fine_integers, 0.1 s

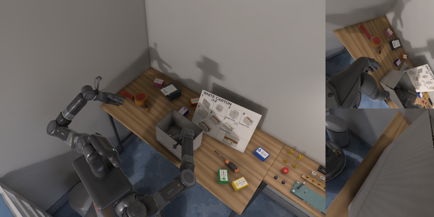R 510 60 835, 4 -26 -96, -13 96 -26, 67, tips 14 6 124, 21 87 126, 4 88 125, -12 88 122, -28 89 109. L 337 432 1133, 59 -73 -36, -37 -64 68, 76, tips 15 -1 124, 21 -92 125, 4 -92 125, -12 -93 122, -27 -94 107. Base. Camera -23 -523 2273, 36 51 -78, 79 -61 -3
50992,5995,83481,-2098,30876,-4124,6686,1444,561,12436,2071,8724,12551,383,8769,12476,-1237,8787,12175,-2794,8935,10921,33720,43161,113348,20592,-789,9317,7579,1518,-129,12443,2131,-9212,12497,382,-9202,12538,-1240,-9265,12180,-2735,-9422,10734,0,0,0

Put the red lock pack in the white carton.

51004,6045,84788,-2104,30878,-4145,6705,1457,545,12434,2067,8746,12550,384,8816,12461,-1230,8750,12173,-2782,8936,10935,33725,43159,113348,20593,-788,9315,7563,1521,-116,12440,2129,-9225,12496,386,-9145,12536,-1239,-9278,12179,-2726,-9427,10749,-1,1,2
